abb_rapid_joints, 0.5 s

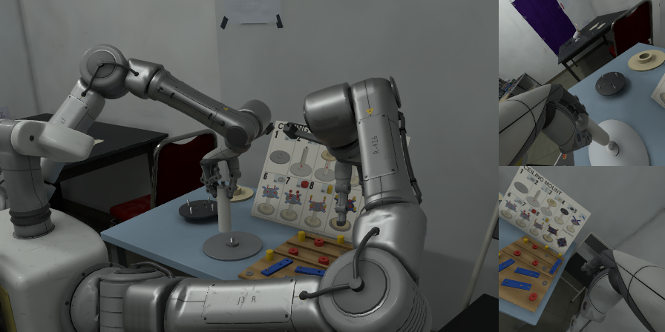R joints 72 97 -32 106 -85 90 -148, 501 -375 237, 0 0 -100, 100 0 0, 104, tips 9 -10 133, 25 112 135, 7 113 135, -11 113 131. L joints 140 27 -117 93 138 -98 166, 555 50 153, 0 0 -100, 20 -98 0, 25, tips 15 -29 134, 26 -71 136, 7 -68 135, -11 -47 60. Torso joints 473. Base. Camera -252 -830 611, 68 66 -31, 68 -73 -5
T_ROB_R: MoveAbsJ [72.1,96.9,-31.8,105.7,-85.0,89.8,-148.1], vmax, fine, tool0;
T_ROB_R: g_MoveTo 103.7;
T_ROB_R: Set_thumb [8.8,-10.0,133.1];
T_ROB_R: Set_index [24.9,112.2,134.9];
T_ROB_R: Set_middle [6.5,112.7,135.3];
T_ROB_R: Set_ring [-11.4,113.1,131.3];
T_ROB_L: MoveAbsJ [139.9,26.9,-116.9,92.7,138.0,-98.1,165.5], vmax, fine, tool0;
T_ROB_L: g_MoveTo 25.0;
T_ROB_L: Set_thumb [15.0,-28.6,133.9];
T_ROB_L: Set_index [25.8,-71.1,135.8];
T_ROB_L: Set_middle [6.6,-68.5,134.8];
T_ROB_L: Set_ring [-11.1,-47.0,60.1];
Set_torso [472.9];
Set_base [0.0,0.0,0.0];

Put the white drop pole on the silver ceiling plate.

T_ROB_R: MoveAbsJ [72.0,96.9,-31.7,105.7,-84.9,89.6,-148.1], vmax, fine, tool0;
T_ROB_L: MoveAbsJ [140.4,23.1,-118.9,89.5,140.6,-97.0,165.3], vmax, fine, tool0;
T_ROB_L: g_MoveTo 10.0;
T_ROB_L: Set_thumb [17.0,-55.6,124.9];
T_ROB_L: Set_index [23.8,-54.1,129.8];
T_ROB_L: Set_middle [6.2,-56.7,129.8];
T_ROB_L: Set_ring [-11.1,-47.1,60.1];
Set_base [0.1,-0.1,0.0];
